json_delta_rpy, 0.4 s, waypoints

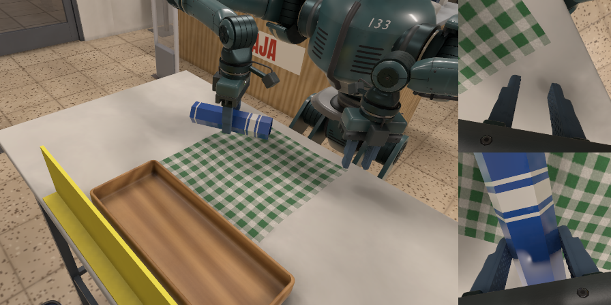R 408 -90 74, 0 1 -100, 88 48 0, 52. L 291 179 62, 0 0 -100, -71 70 0, 33. Base. Camera 880 354 498, -57 -53 -62, -72 69 7

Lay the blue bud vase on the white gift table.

{"right": {"position": {"x": -7.0, "y": 74.0, "z": -4.5}, "rotation": {"roll": 0.1, "pitch": -0.3, "yaw": -22.1}, "grip": 0.39}, "left": {"position": {"x": 0.1, "y": 0.3, "z": -0.2}}, "base": {"forward": -0.1, "left": -0.2, "turn_left": 0.0}}
